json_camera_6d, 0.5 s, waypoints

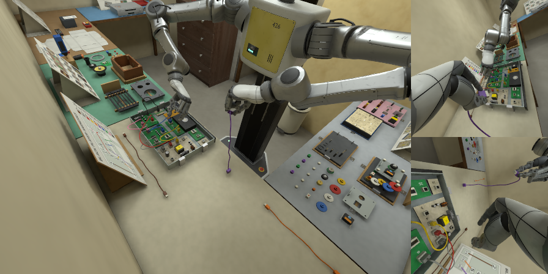R -135 -92 828, -44 88 16, 81 47 -35, 21, tips 14 25 134, 16 76 136, 7 47 80, -11 44 71. L 96 -100 695, -30 53 80, 90 43 5, 6, tips 16 -34 135, 17 -64 136, 7 -49 67, -11 -47 60. Base. Camera 760, 7 -67 -74
{"right": {"position": [-0.135, -0.092, 0.828], "rotation": [0.383, 0.019, 0.924, 0.812, 0.469, -0.346], "gripper": 0.021, "thumb": [0.014, 0.025, 0.134], "index": [0.016, 0.076, 0.136], "middle": [0.007, 0.047, 0.080], "ring": [-0.011, 0.044, 0.071]}, "left": {"position": [0.096, -0.100, 0.695], "rotation": [0.318, -0.733, 0.602, 0.901, 0.431, 0.049], "gripper": 0.006, "thumb": [0.016, -0.034, 0.135], "index": [0.017, -0.064, 0.136], "middle": [0.007, -0.049, 0.067], "ring": [-0.011, -0.047, 0.060]}, "base": [0.000, 0.000, 0.000]}

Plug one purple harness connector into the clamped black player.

{"right": {"position": [-0.135, -0.093, 0.828], "rotation": [0.383, 0.018, 0.924, 0.812, 0.470, -0.346], "gripper": 0.021, "thumb": [0.014, 0.025, 0.134], "index": [0.016, 0.077, 0.136], "middle": [0.007, 0.048, 0.079], "ring": [-0.011, 0.043, 0.071]}, "left": {"position": [0.062, -0.111, 0.642], "rotation": [0.535, -0.453, 0.714, 0.781, 0.587, -0.213], "gripper": 0.000, "thumb": [0.018, -0.056, 0.127], "index": [0.021, -0.042, 0.127], "middle": [0.007, -0.048, 0.067], "ring": [-0.011, -0.048, 0.059]}, "base": [0.000, 0.000, 0.000]}
